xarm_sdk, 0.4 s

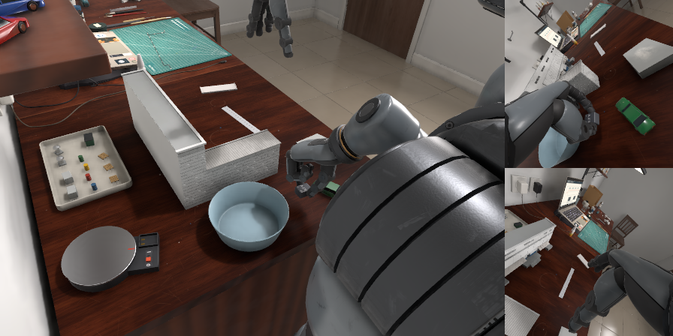R 606 -32 263, 0 0 -100, 100 0 0, 96, tips 17 -13 122, 29 106 124, 6 107 125, -18 107 121. L 399 10 50, -3 13 -99, -95 -31 -1, 5, tips 15 -32 122, 25 -63 124, 6 -45 64, -13 -42 57. Camera 24 370 540, 64 -40 -66, -52 -85 2
right.set_servo_cartesian([605.7, -31.7, 262.6, -180.0, 0.0, 90.0])
right.set_gripper_position(850)
right.move_thumb(16.8, -12.7, 121.9)
right.move_index(29.1, 105.9, 123.5)
right.move_middle(5.6, 107.0, 124.6)
right.move_ring(-18.0, 106.8, 121.1)
left.set_servo_cartesian([399.0, 9.7, 50.1, -179.2, 7.4, -72.1])
left.set_gripper_position(48)
left.move_thumb(15.1, -31.9, 122.2)
left.move_index(25.0, -62.8, 124.1)
left.move_middle(5.6, -44.9, 63.7)
left.move_ring(-13.5, -42.2, 56.8)

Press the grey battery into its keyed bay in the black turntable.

right.set_servo_cartesian([605.5, -31.7, 262.6, -180.0, 0.0, 90.0])
left.set_servo_cartesian([401.4, 32.8, 75.2, -185.4, 2.4, -77.3])
left.set_gripper_position(0)
left.move_thumb(19.9, -51.5, 115.1)
left.move_index(23.0, -41.9, 115.7)
left.move_middle(5.6, -45.0, 63.6)
left.move_ring(-13.3, -41.4, 57.2)
